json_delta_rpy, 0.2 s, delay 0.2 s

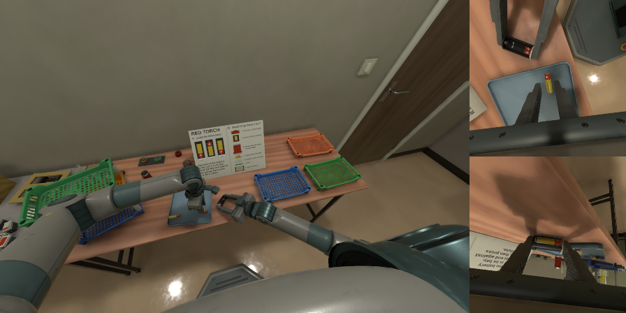R 489 -51 21, 60 58 -55, -70 72 1, 62. L 472 52 52, 0 0 -100, -96 28 0, 28. Base. Camera 130 -20 776, 64 -17 -75, -25 -97 0

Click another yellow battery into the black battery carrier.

{"right": {"grip": 0.41}, "left": {"position": {"x": -0.3, "y": 0.2, "z": -9.6}, "rotation": {"roll": -0.2, "pitch": 0.1, "yaw": 0.0}}}
